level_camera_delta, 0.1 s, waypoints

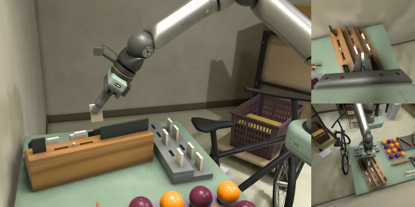R -159 343 804, -56 82 -10, -16 1 99, 7. Camera 501, 2 37 93, 100 -4 0

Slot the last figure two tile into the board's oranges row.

R470510490499483504493
